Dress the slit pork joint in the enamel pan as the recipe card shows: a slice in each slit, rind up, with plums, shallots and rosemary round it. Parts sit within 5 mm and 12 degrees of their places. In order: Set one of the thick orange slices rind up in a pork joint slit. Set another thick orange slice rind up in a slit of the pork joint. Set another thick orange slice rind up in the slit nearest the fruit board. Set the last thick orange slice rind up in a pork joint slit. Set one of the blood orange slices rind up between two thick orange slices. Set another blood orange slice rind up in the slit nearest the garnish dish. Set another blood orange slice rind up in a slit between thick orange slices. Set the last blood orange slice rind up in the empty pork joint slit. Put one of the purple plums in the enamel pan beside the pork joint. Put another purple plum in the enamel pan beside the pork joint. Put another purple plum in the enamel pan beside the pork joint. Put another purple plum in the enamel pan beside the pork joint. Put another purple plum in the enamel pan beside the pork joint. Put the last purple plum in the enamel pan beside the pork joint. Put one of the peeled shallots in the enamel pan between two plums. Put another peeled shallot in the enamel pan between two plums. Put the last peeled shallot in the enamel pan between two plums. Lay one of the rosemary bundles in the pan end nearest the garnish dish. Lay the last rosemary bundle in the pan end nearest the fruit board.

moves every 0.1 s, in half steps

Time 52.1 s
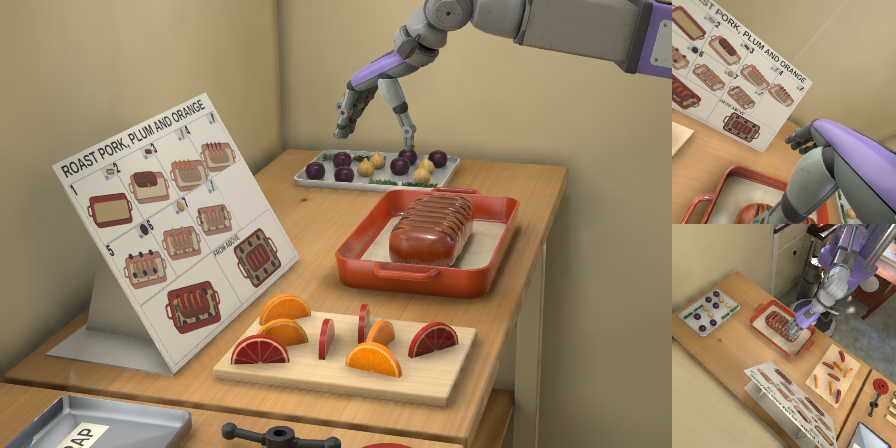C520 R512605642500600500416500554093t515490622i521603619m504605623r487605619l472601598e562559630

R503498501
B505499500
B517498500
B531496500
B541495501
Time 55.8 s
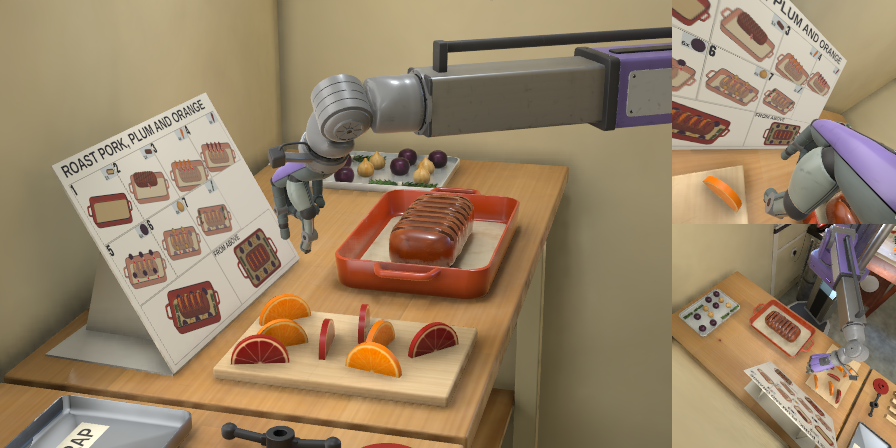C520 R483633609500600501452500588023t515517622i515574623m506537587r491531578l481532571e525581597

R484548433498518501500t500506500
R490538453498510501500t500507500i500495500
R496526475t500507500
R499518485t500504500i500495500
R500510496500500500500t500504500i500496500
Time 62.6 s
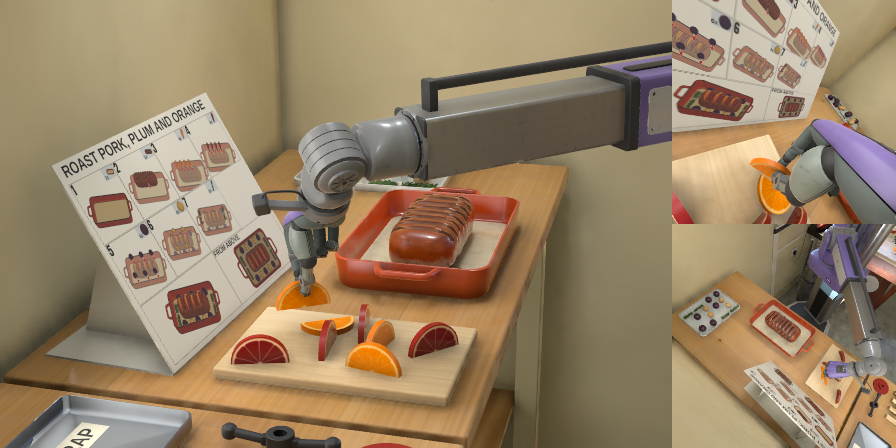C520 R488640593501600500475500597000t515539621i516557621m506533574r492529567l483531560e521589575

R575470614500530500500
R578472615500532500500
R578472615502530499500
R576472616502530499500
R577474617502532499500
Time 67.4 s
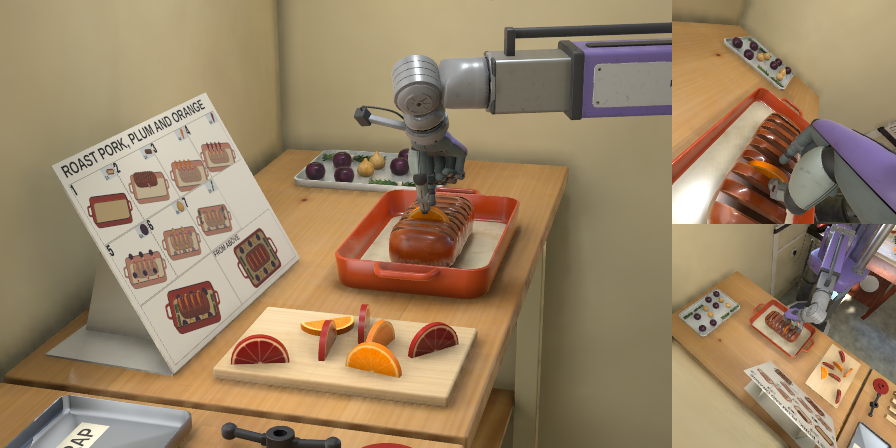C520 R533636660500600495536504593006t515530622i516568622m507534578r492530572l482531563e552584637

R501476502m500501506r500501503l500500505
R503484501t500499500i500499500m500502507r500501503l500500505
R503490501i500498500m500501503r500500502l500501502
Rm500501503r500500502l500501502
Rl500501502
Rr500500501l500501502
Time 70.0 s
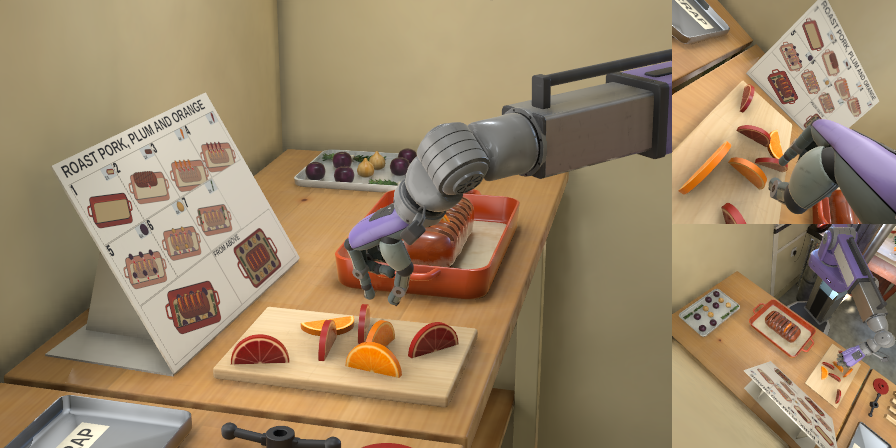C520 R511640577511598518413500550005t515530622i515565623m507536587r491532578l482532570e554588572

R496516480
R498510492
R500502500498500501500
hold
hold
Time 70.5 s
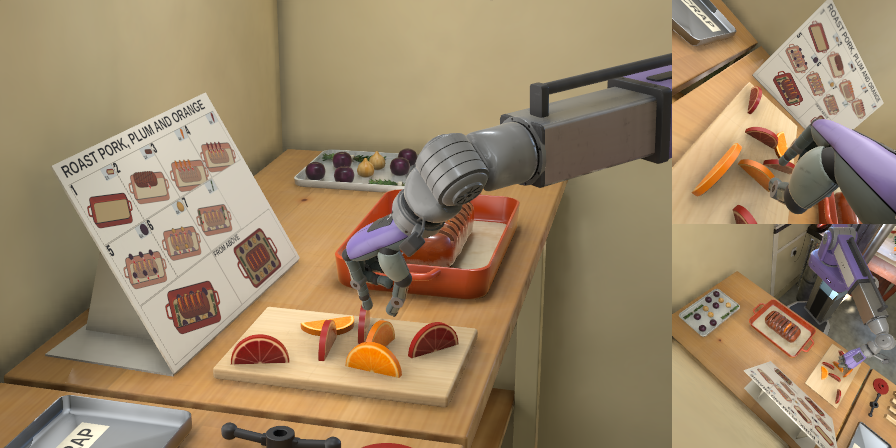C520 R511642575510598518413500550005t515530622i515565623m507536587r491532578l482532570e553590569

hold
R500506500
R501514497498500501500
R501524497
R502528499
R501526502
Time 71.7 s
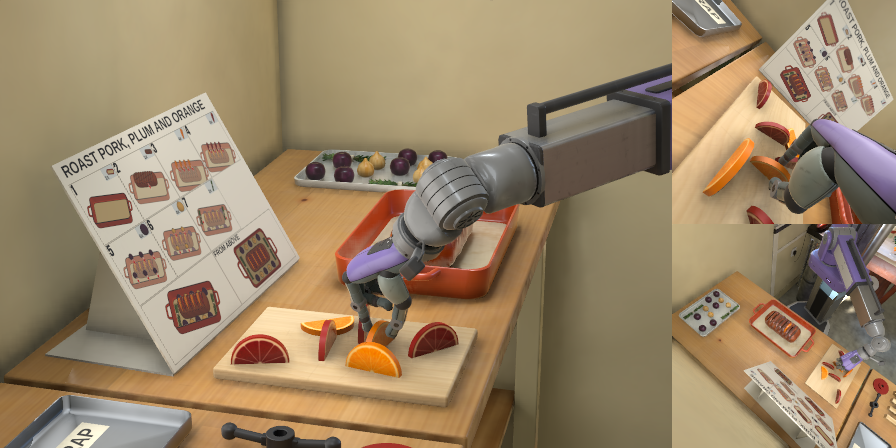C520 R511649575510598518413500550004t515531622i515564622m507536587r491532578l482532570e553596569

hold
Rt500505500
Rt500504500i499500500
Rt500501500i500501500
Rt500503499i499503501m500499498r500499499l501500499
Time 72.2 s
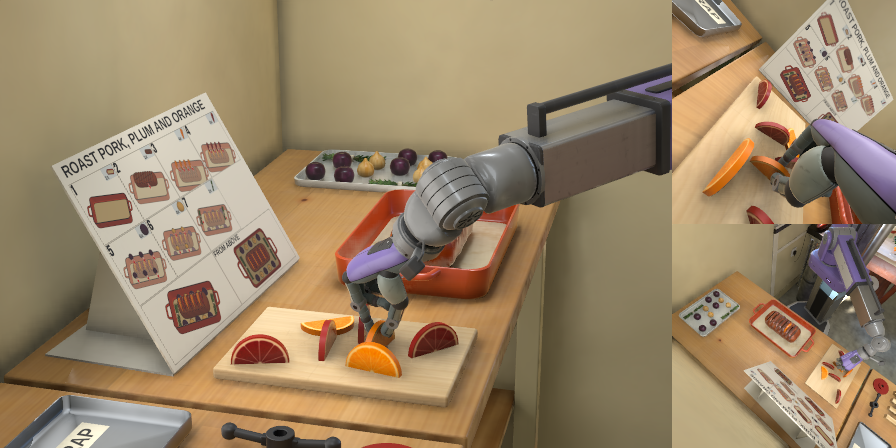C520 R511649575510598518413500550000t515537622i516561622m507536587r491532578l482532570e553596569

Rt500501500i499506501m499500500r500499500l500501501
Ri500502500r499500500
Ri500498500r500501500
hold
Ri501496499l501500500
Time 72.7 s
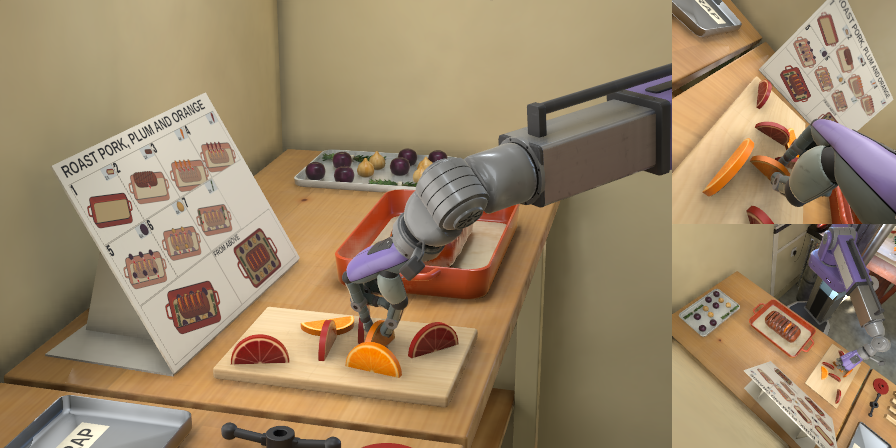C520 R511649575510598518413500550000t515538622i516562622m506536587r491532578l481533571e553596569

Rt500503499i500501500m501500499r500499499
Rt500507497i500497499m501499497r500499497l501499497
Rt500499500i499504501m501500500r500499500l501500500
Ri500502501m500500501l500500501
Rt500501500i500503501m500499500r499500500l500500501
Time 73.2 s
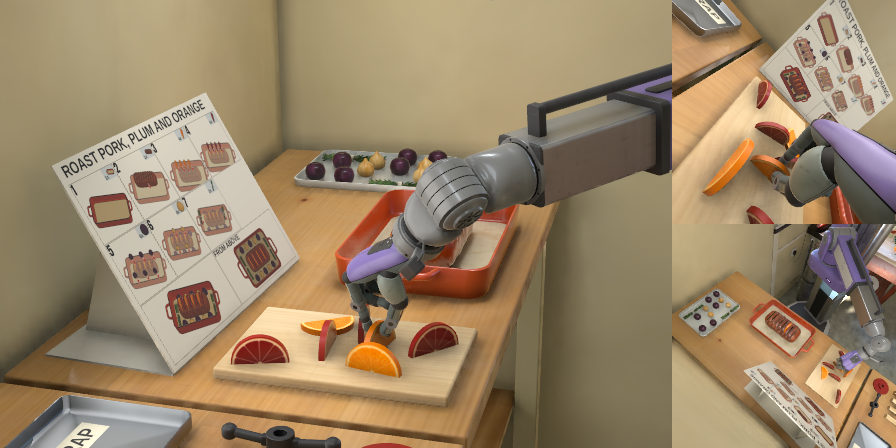C520 R511649575510598518413500550000t515538622i516564622m507536587r492531578l482532570e553596569

Rt500507498i500496499m500498496r500499496l501499497
Rt500499501i500499500m499500500r500501500l500500501
Rt499498501i500498500m500501501r500500501
Rt499500500i500503501l500501502
Rt501507497i501495499m500499498r500499497l501500498
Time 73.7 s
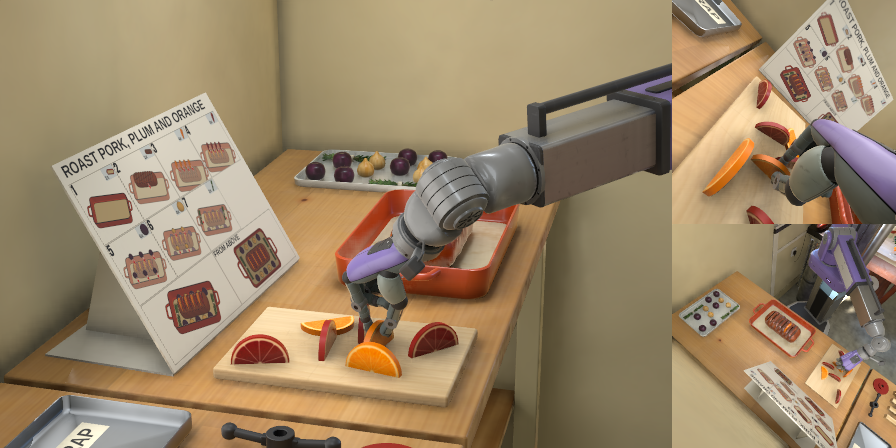C520 R511649575510598518413500550000t515538622i516562622m506536586r491531578l481532570e553596569

Rt500499500i500499500m500500501r500500499l501501500
Ri500496499m500500501
Rt500501500i500498500
Rt501507498i501494499m500499496r500499497l501499498
Rm500498496r500499496l501499496
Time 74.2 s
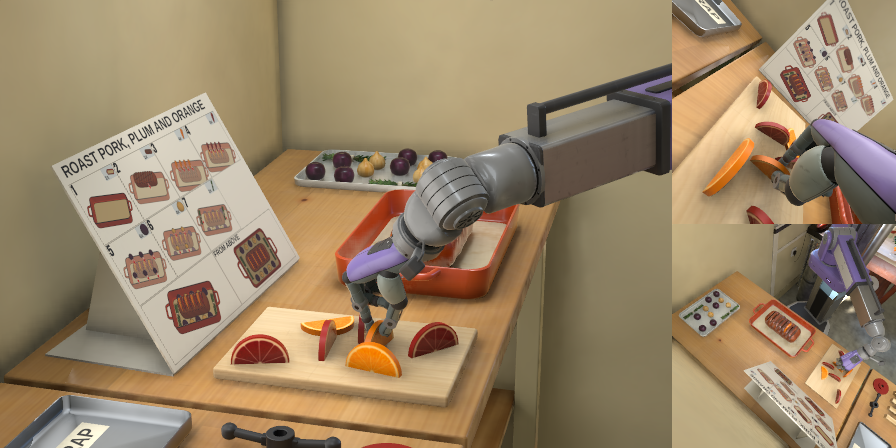C520 R511649575510598518413500550000t515539622i516560622m506536586r491531577l482532569e553596569

Rt500507498i501493499m500498496r500499496l502499496
Rt500507498m500498496r500499496l502500496
Rt500506498i500497499m500498496r500499496l501500496
Rt500505499i500499500m500498496r500499496
Rt500504499m500499496r500500497l500500501
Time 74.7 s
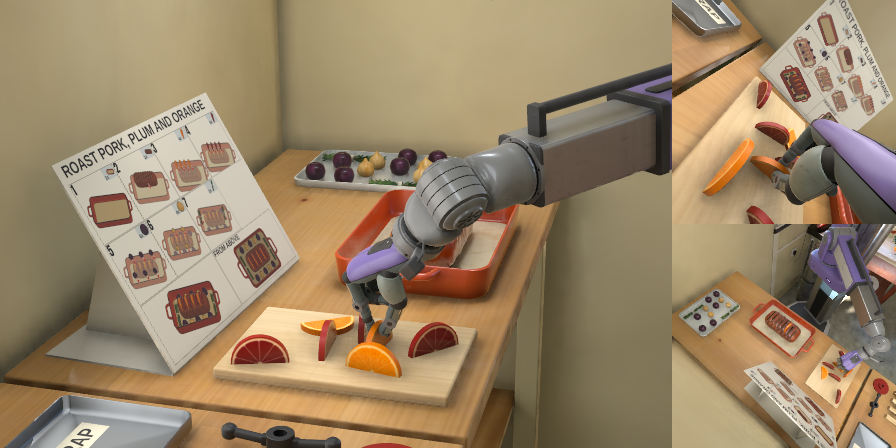C520 R511649575510598518413500550000t515539622i516559622m506534581r492529571l483531562e553596569

R502490504t501507498i501495499
R501476506t500508497i501494498m501499496r500500497l501500500
R504464525498492501500t500509497i501493498m501499496r500500496l501500498
R511458558495478503500m501499496
R516458584491464505500m500499496r500500496l501500498
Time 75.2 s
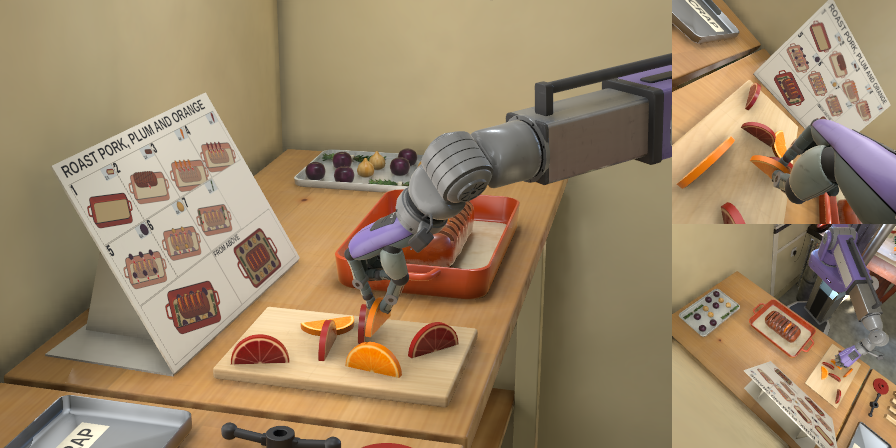C520 R511643580508598517410500544000t515540622i516559621m507533577r492529569l483531561e556591576

R520464596488452504500m500499496r500500496
R519470599488444504500
R520474600490442503500
R521476602491442500500
R522476604491440500500
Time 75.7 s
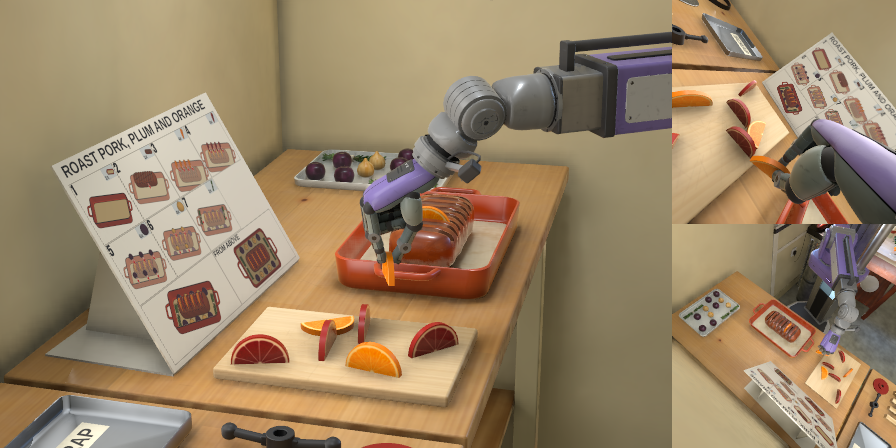C520 R516636607500600509400501494000t515541622i516559622m507533574r492529566l483531559e568585611

R523476606494440501500
R525476605498440501500
R527476604500440500500
R528476603503440501500
R531476604504440503500
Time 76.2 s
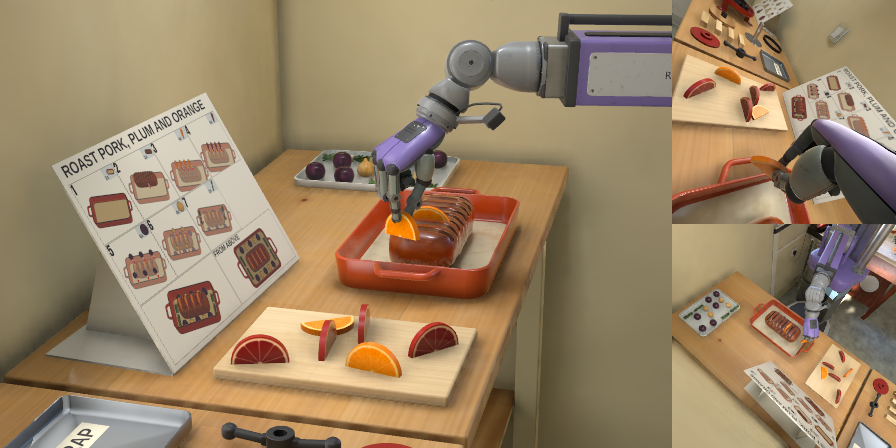C520 R522630630496600506414500450000t515541622i516559622m507533574r492529566l483531559e571581644

R536478604506438503500
R537478603507438505500
R539478602508440507500
R539482602507444510500
R542490602507448510500
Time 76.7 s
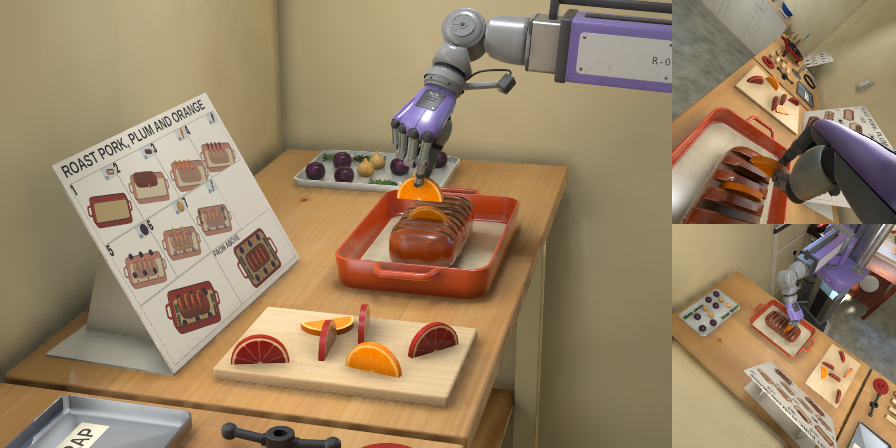C520 R530625656485599507450499414000t515541622i516559622m507533574r492529566l483531559e572577671

R539500593506458506500
R531510574504476503500
R520518550503490501500
R513520527
R506516511
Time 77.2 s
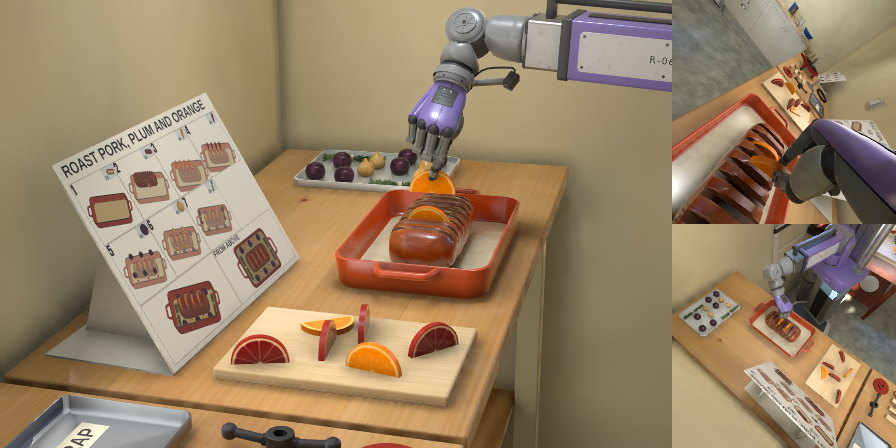C520 R536628672480598506468499405000t515541622i516559622m507533574r492529566l483531559e575579686

R504508503501500497500t502508497
hold
hold
hold
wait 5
R500504500505500497500
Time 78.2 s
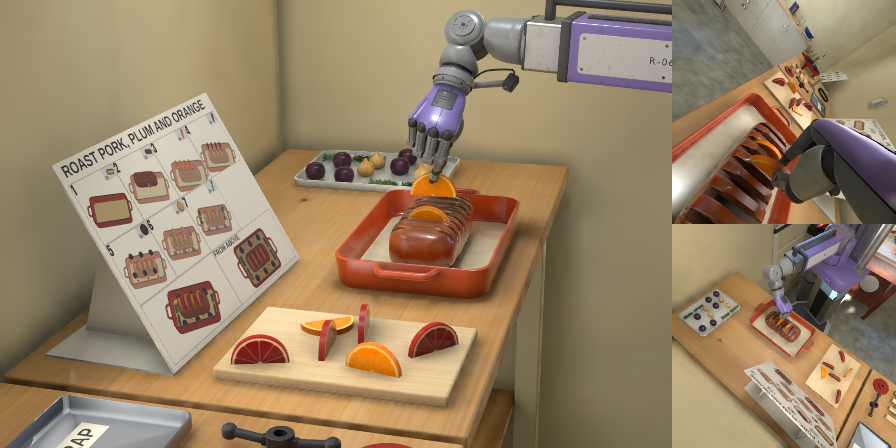C520 R537629672481598506468500405000t516541622i516559622m507533573r492529566l483531559e574580686

R500510500508500493500
R500520500506500494500
R503526501
R503530501
R503528501
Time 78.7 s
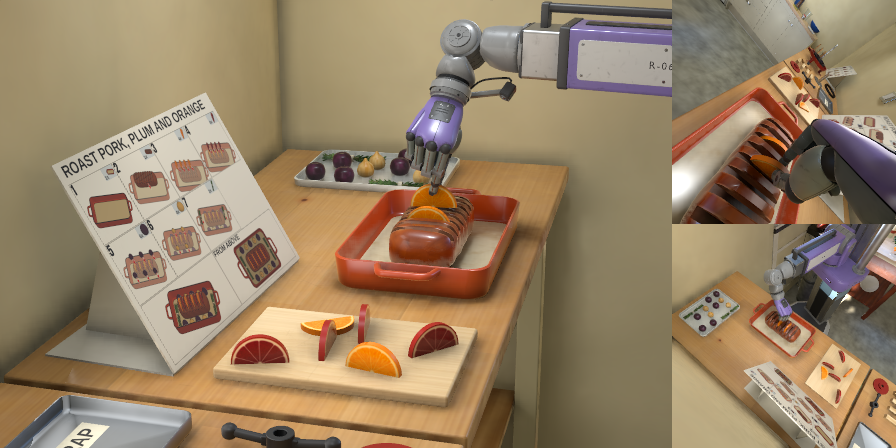C520 R536634672484598510468504405000t516541622i516559622m507533573r492529566l483531559e573583684

R503524501
R503516501
hold
R501500502
hold
hold
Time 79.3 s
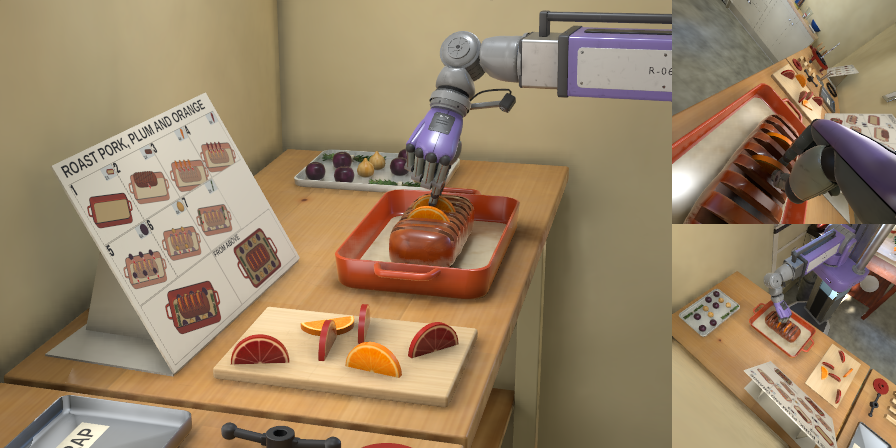C520 R536638672484598510468504405000t516541622i516559622m507533573r492529566l483531559e573586685

hold
R503500501t500504498i500496499r500500499
Rt499500500i500499500r500500501l499500500
R503502501t500499500i500501500r499500500l499500500
Rr500500499l501500500
Rt500499500i500501500r500500499l501500500
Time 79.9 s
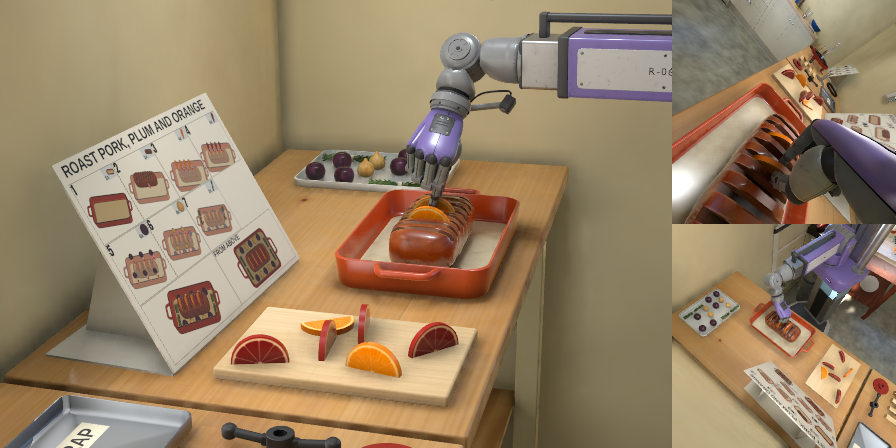C520 R536639672484598510468504405000t515539622i516561622m507533573r492529567l483531559e573587685

R502496499t500499500i500501500
R502492499t501495500i500505501m500500501r500500501l500500501
R503488501t500497500i499504501m500501503r500500503l500500502
R501482502t500493500i499506501m500502507r500500505
R501476502t499494500i499504500r499500505l500499506
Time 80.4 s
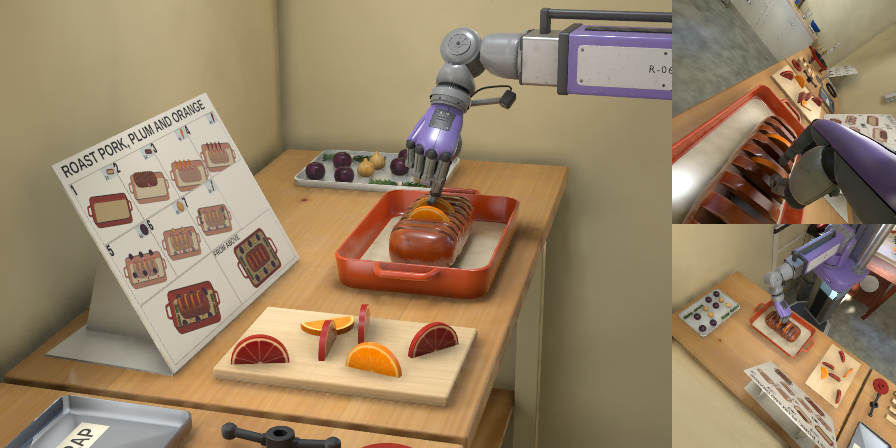C520 R536636672484598510468505405002t515533622i515566623m507534578r492529570l483531560e573585684

R503474501i500503500m499502505r499502507l500501509
R503478501t500497500m500501503r499502506
Rm500501503r500501503l500501503
R501494502i500499500m500501503r500500502l500501502
Ri500498500m500501503r500500501l500501502
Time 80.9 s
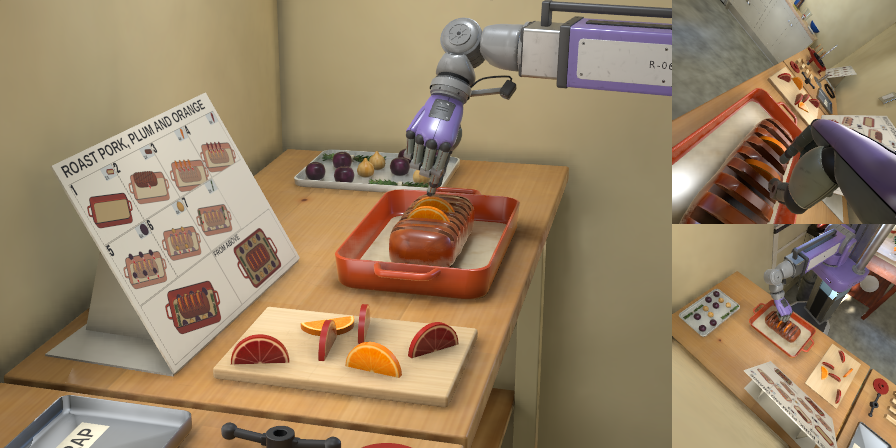C520 R536633672484598510468505405007t515529622i515568623m507536583r491531578l482532568e573582684

hold
Rm500500503l500501502
R502492495t500501500
R500482487t500502499i500501500
R493476463t500507498i500496499m500499498r500499497l500500499
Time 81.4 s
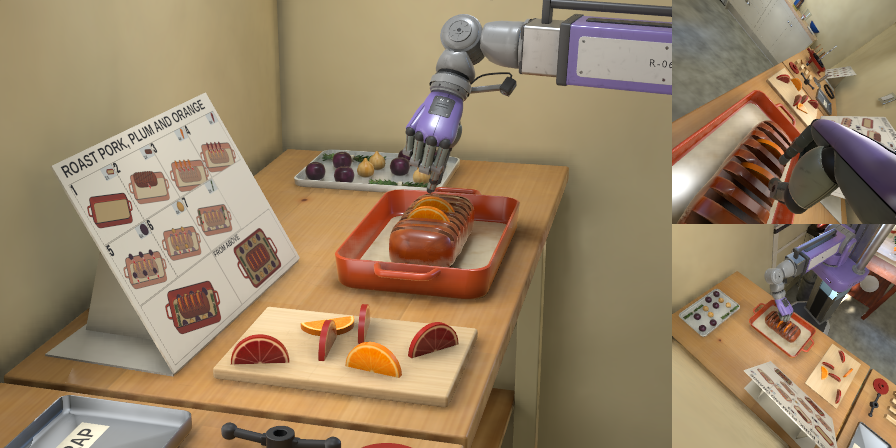C520 R536631671484598510468505405006t515531622i515567623m507536587r491531579l482532570e573581684

R483478432500502500500t500501500i500499500m499500500r500500499l500500501
R476488401499504503500t500501500l500500501
R472498381499506503500t501504499i501497500m500499497r500500497l501499498
R470506369498506501500t500498500i500502500m500501501r500501500l500500501
R468508365496506502500t500498501i500501500m500501501r500500501
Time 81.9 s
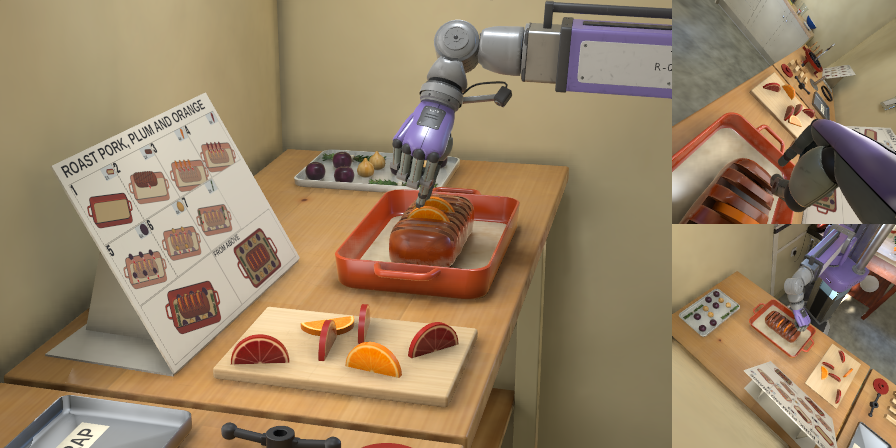C520 R529630643484598511464505407002t515533621i516565623m506536585r491532577l482532569e569579663

R469510367497506504500t499496501i499501500m500501502r500500501
R470512369497506504500
R469514367497506504500
R468514365496506502500t500499500
R469512367496506502500
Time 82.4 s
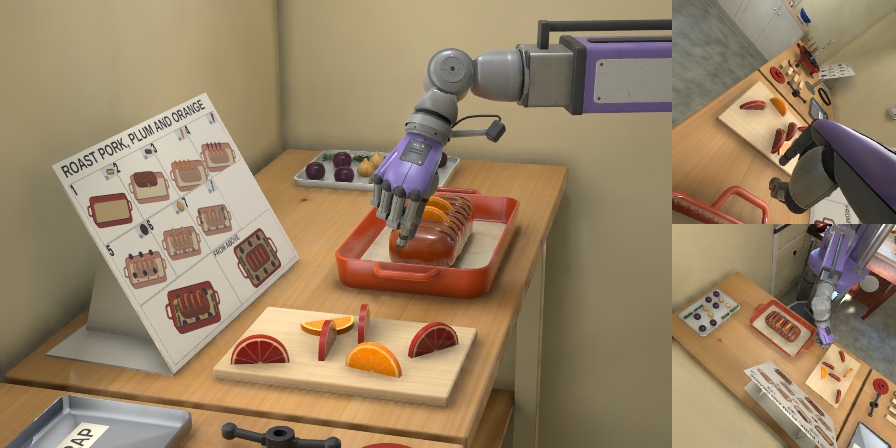C520 R521633610484598511459504409005t515530622i515565623m506536587r491531578l482532570e563582636

R469512367496506505500
R469512367496506505500
R468514365497506504500
R468514369496506502500
R470516377
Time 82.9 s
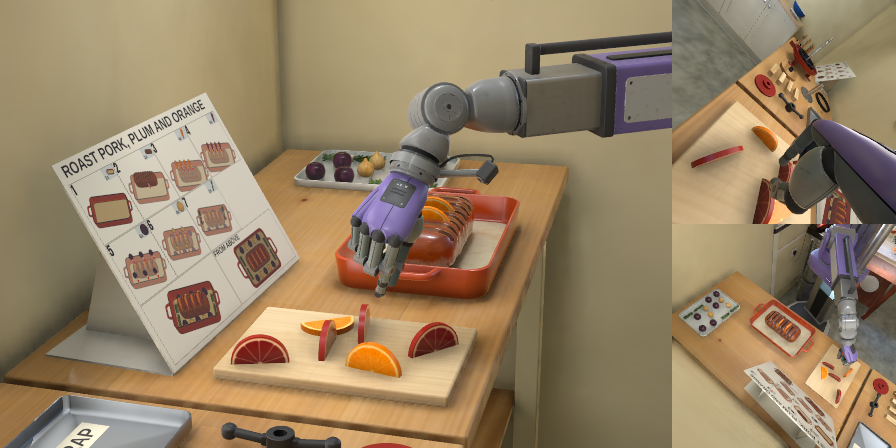C520 R513637576482598511455501411005t515530622i515565623m506536587r491531578l482532570e556585608

R474518393497504504500
R480518417
R489518447
R493516470
R497512486
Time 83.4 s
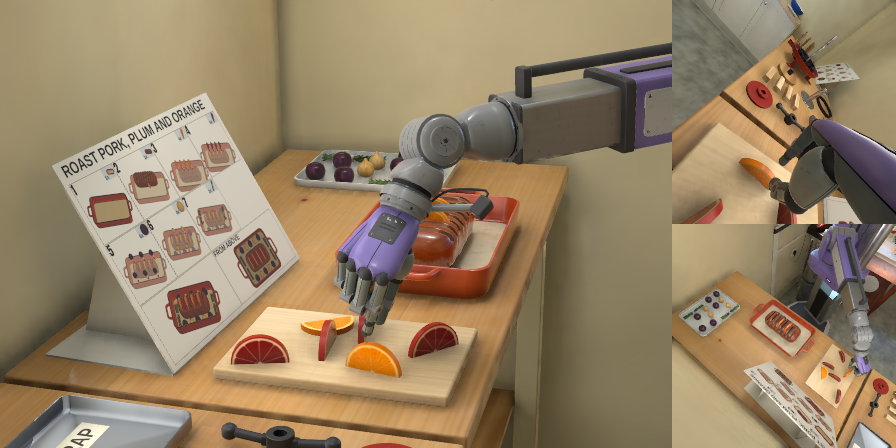C520 R509641561481598511453501412005t515530622i515565623m506536587r491531578l482532570e551590592

hold
hold
hold
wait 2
R502506504499500498500
R504514503
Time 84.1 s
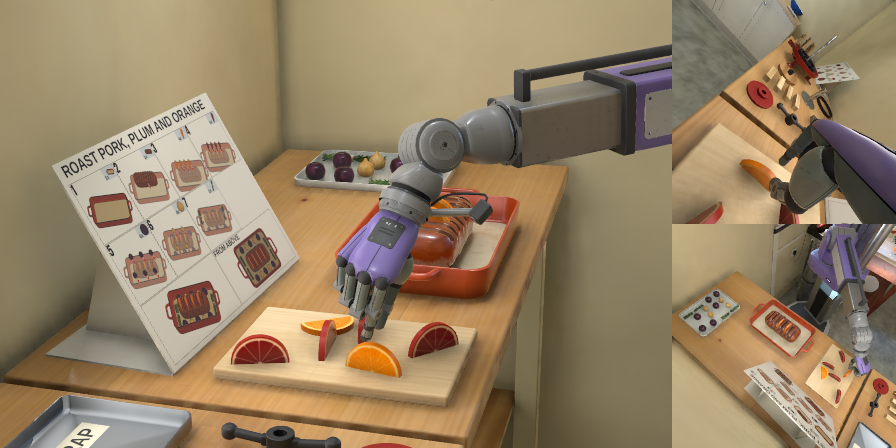C520 R509643560482598510453500412005t515530622i515565623m506536587r491531578l482532570e551591591

R504524503
R503528501
R501526502
R501518502
R501510502
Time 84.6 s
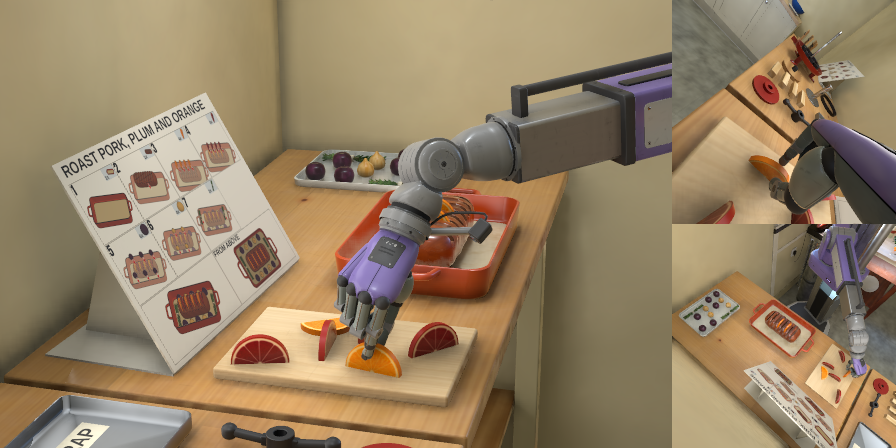C520 R509649560482598510453500412005t515530622i515565623m506536587r491531578l482532570e551596592

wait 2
Rt500501500i500501500
Rt500504501i500498500
Ri501495499
Rt500505500i501493499
Rt500505500i500499500
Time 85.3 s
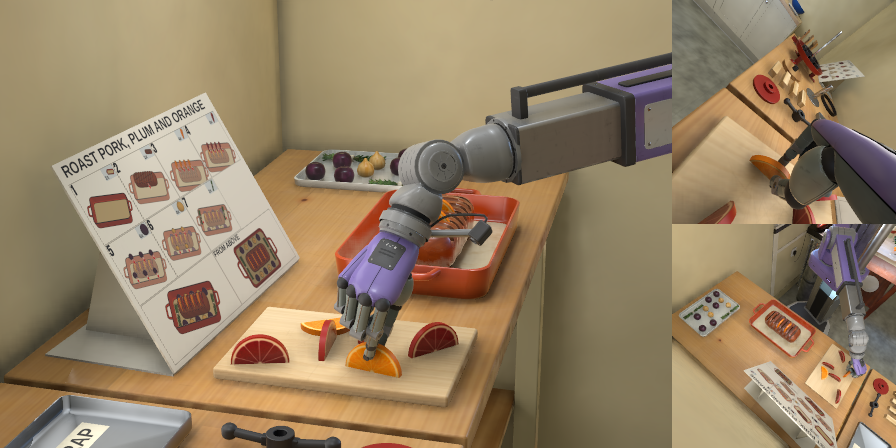C520 R509649560482598510453500412000t515534622i516561622m506536587r491531578l482532570e551596592

Ri500499500
Rt500502500
Rt500501499
Rt501506498i501494499m500499498r500499497l501500499
Rt500500499i500498500m500500501r500500499l500500501
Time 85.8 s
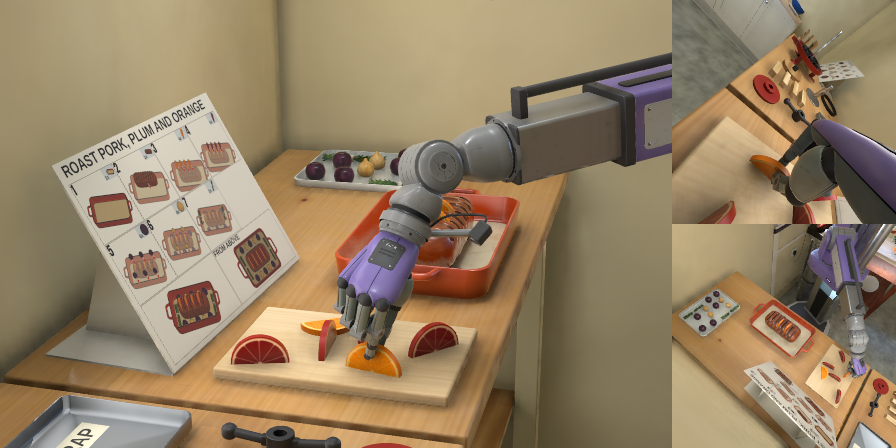C520 R509649560482598510453500412000t515538622i516560622m506536587r491531578l482532570e551596592

Rt500503499i500497499m500499500l501500500
Rt501506498i501496499m500499497r500499496l501500498
Rm500498496l502499496
Rt501507498i501495499m500498496r500499496
R501490502i501494499m501498496r500499496l501499496
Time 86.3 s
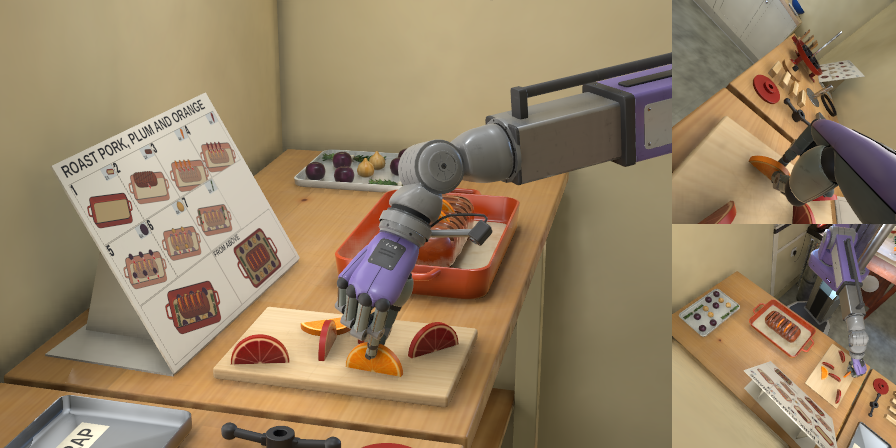C520 R509649560482598510453500412000t515539622i517558622m506535584r492530575l483531566e551596592

R501478502m501498496r500499496l501499496
R505462518t501508497i501493498m500498496r500499496
R512450543m500499496r500499496l501500497
R520446575500498500500m500499496r500499496
R527454604500494500500m500499496r500499496
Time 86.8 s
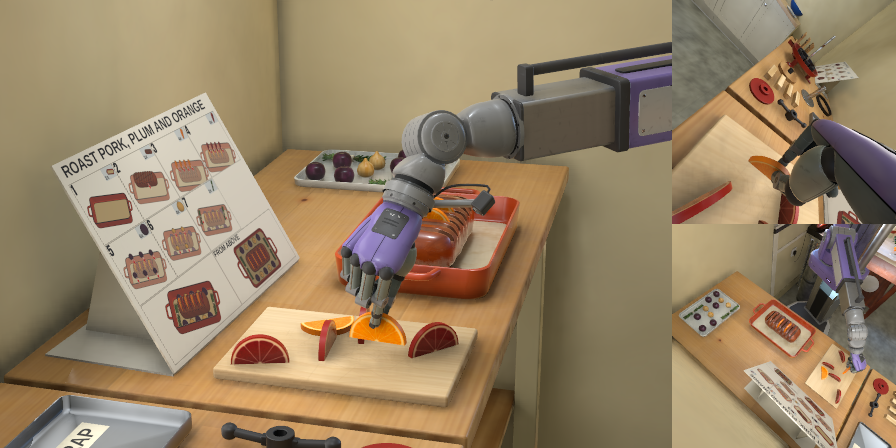C520 R511640568482598510454500411000t516539622i517558621m506533579r492529569l483530561e553589598

R530462623500494500500m500499496l501501499
R530472627500494500500
R531476629500492500500m500500496r500500497
R531480629502492499500
R532480631502492499500
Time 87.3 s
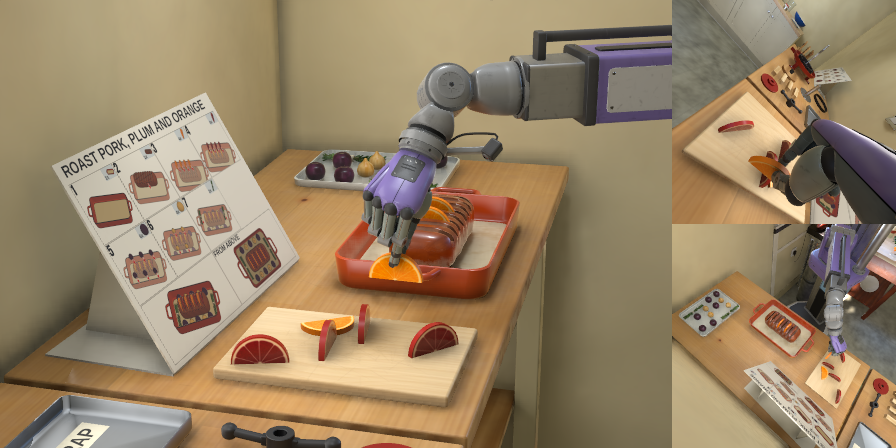C520 R517633596481598508459499409000t515539621i517558621m506533574r492528567l483531559e561583626

R533480628502494499500
R531480629502494499500
R531480629502492499500
R530482627502492499500
R529486621502494499500
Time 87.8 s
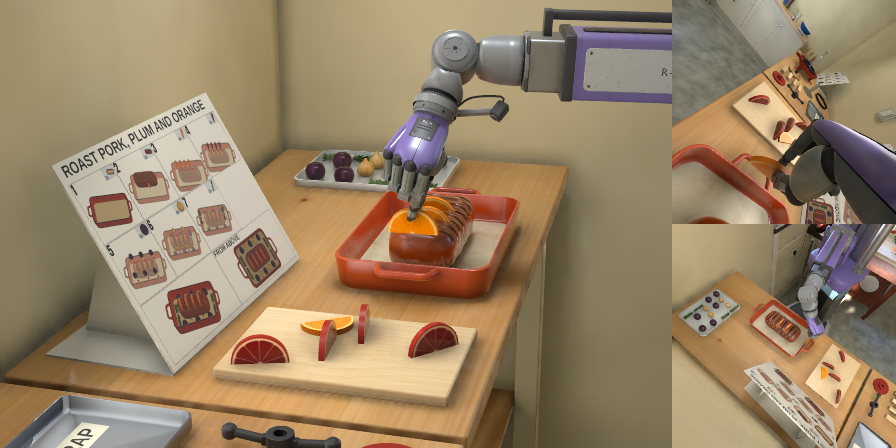C520 R526628631480598507465499406000t515539621i517558621m506533573r492528567l483531559e567579652

R525492600502496499500
R520498578
R513504554
R508508532
R504508516
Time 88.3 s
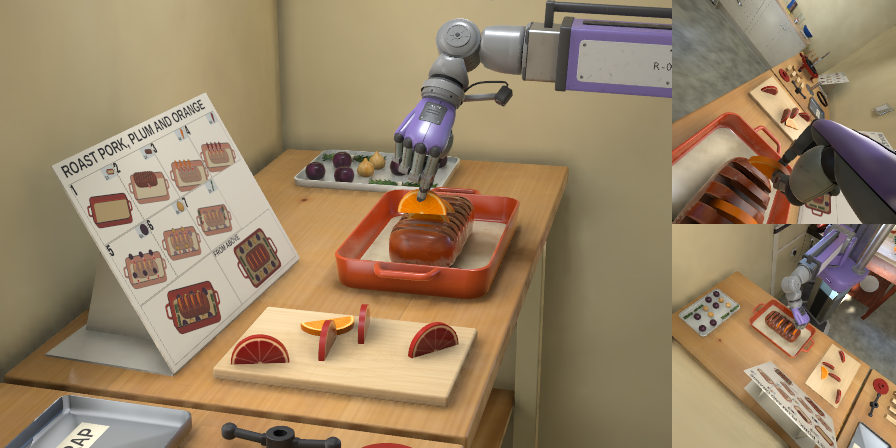C520 R530628648480598507467500406000t515539621i517558621m506533573r492528567l483531559e570579666

R502504508
R502500504
hold
hold
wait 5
R499504503497504499500
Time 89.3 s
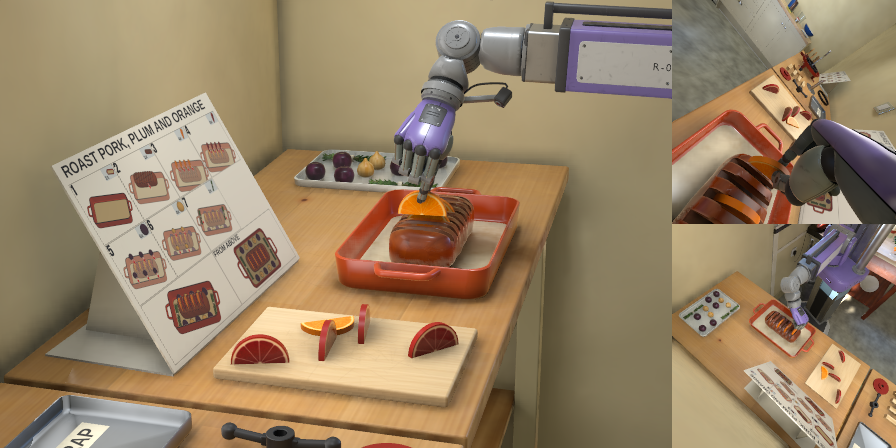C520 R530629649480598507467500406000t515539621i517558621m506533573r492528567l483531559e570580667

R496510502496506497500
R497520504
R501526502499502498500
R503530501
R503528501
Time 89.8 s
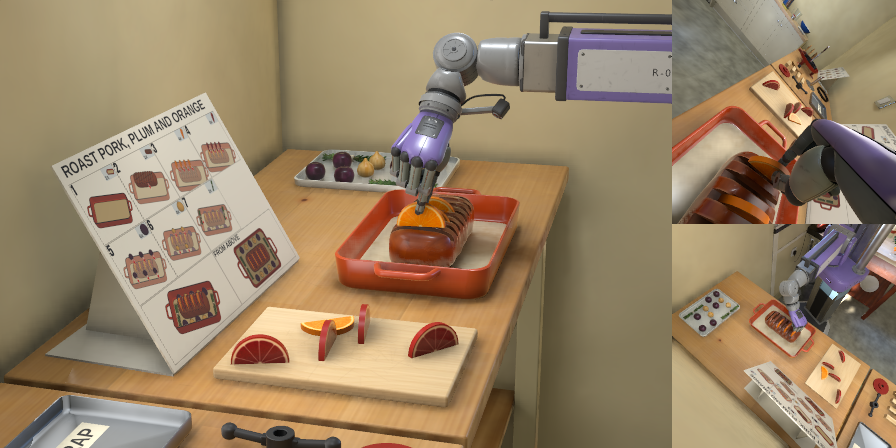C520 R529634649482598506464499407000t515539621i517558621m506533573r492528567l483531559e569584667

R503522501
R503516501
hold
R501502502
hold
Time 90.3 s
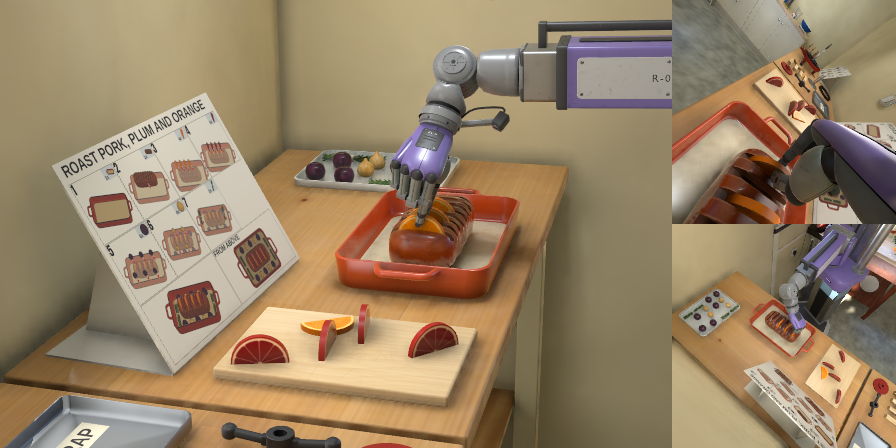C520 R529638649482598506464499407000t515539621i517558621m506533573r492528567l483531559e569588667

hold
hold
Rt501504499i500497499r500500499l501500500
R503500501t499500500i499500500r500500501l499500500
Rt500499500i500501500r499500500l500500501
R503502501r500500499l500500501
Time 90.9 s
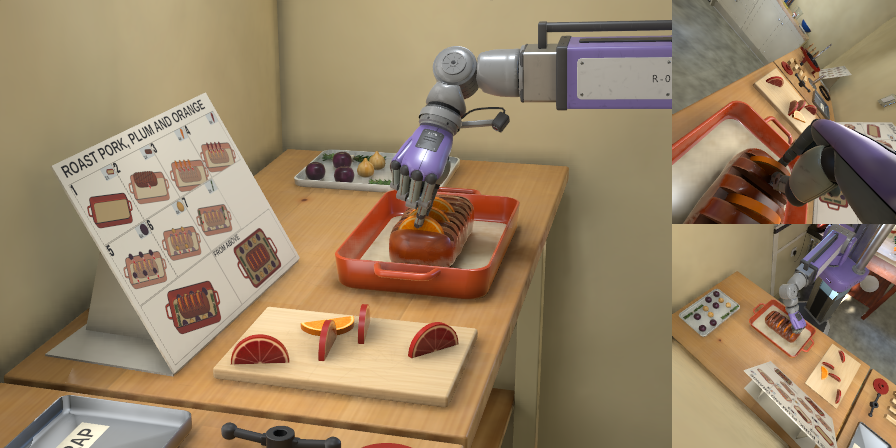C520 R529639649482598506464499407000t515538622i516559622m506533573r492528567l483531559e569588667

Rt501499500i501500500r500500499l501500500
R501496502t500499500i500501501
R501490502t500494500i499505501m500500501r500500501l500500501
R503486501t500493500i499505501m500501505r500500503l500500502
R503482501t500493500i499505501m500502508l500499505
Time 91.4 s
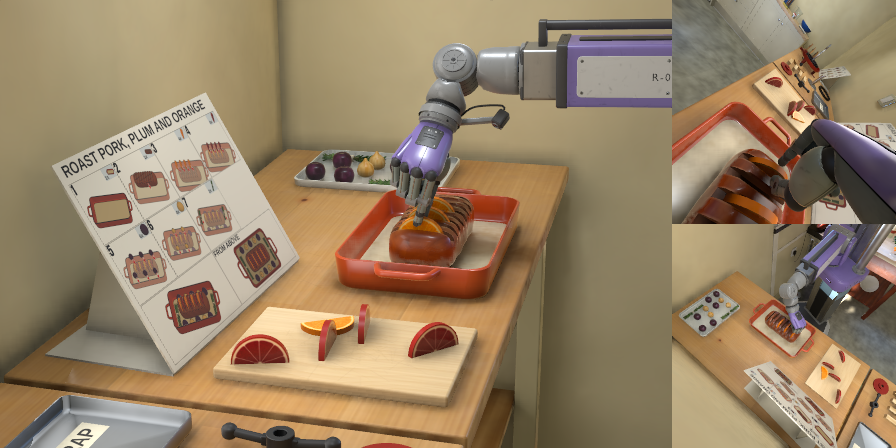C520 R529638649482598506464499407000t515533622i516563622m506533575r492528568l483531560e569587667

R503478501i499502500m500503509r499500503l500501508
R501476502i499501500m500502508r499501503l500501506
R503478501r500501503
R503486501m500501503r500501503l500501502
Rm500501502r500501503l500501502
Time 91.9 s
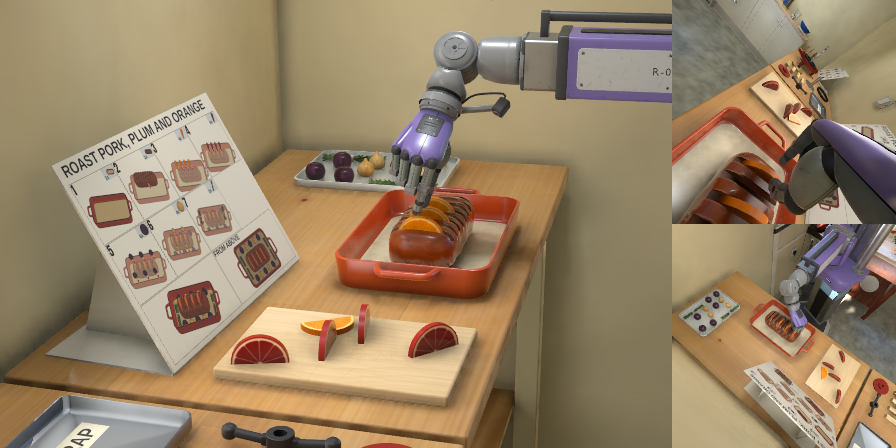C520 R529633649482598506464499407006t515529622i515566623m506536586r492530575l482531567e569583667

Rl500501502
Rr499501502l500501502
Rl500501502
R501492497500502500500t500501500l500501503
R495480487500506500500t501506498i501495499m500499498r500500499l501500500
R489476467499516498500t500501500i500501500m499500500r500501500l500500501
R479482445498532496500t500501500i500499500m499500500
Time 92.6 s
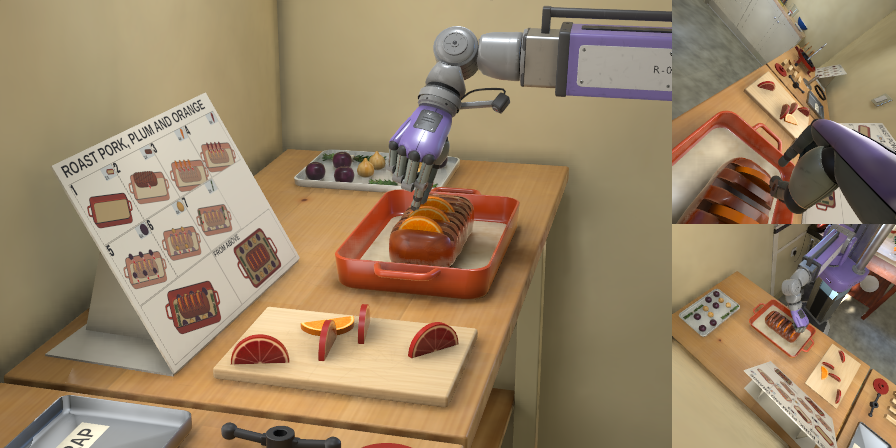C520 R528630646483598507460500409002t516532621i516563622m506536586r491531578l482532569e569581664

R474492427495548496500t500504499i500496499m500499497r500499497l501500499
R470500419494556494500m501498496r500499496l502499496
R469506414494560494500t500505498m501498496r500499496
R468510415493562495500t500502500m500498496r500499496l501499496
R469512414492562498500t500501500m500498496r500499496l501499496
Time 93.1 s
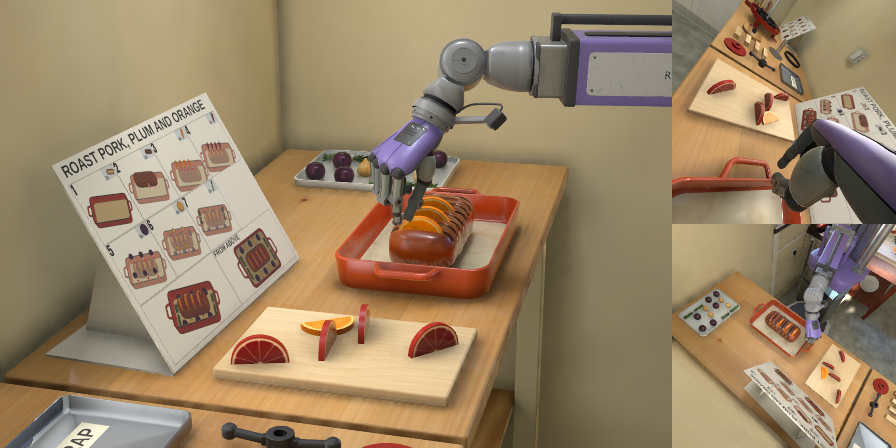C520 R521631626493599509422500437000t516537620i516559621m507534582r491530574l483531565e568581642

R468512415492562498500m500499496r500499496l501500496
R468514415492562498500m500499496r500499496l501500497
R469514417492562498500m500499496r500499496l501500497
R471516418491560500500t500493502i499510502m500504509r500502507l499502509
R471516420491560500500i499506501m500504510
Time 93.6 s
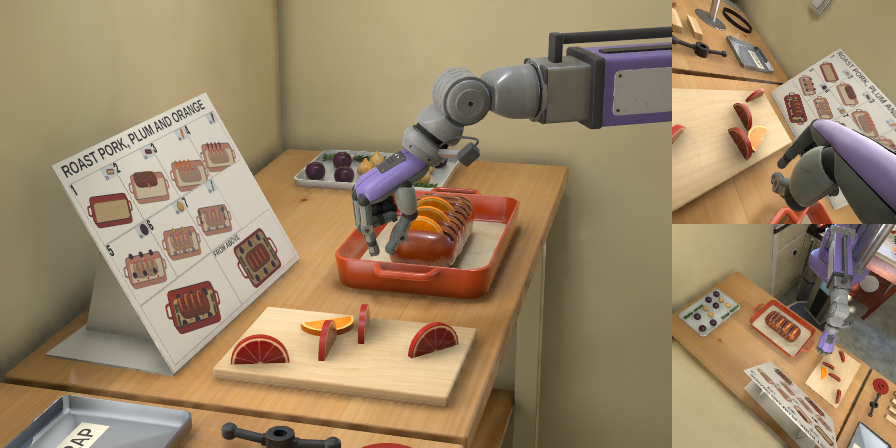C520 R513634607499600505402500480000t516537620i516559621m507532576r492529570l483531560e564584616

R473518426491550500500t500498501m500503508r500502506
R476520435494536501500t500498501m500501503r500501502l500501502
R483520452496522502500i500498500l500500502
R491518471i500498500
R497514486i500501500
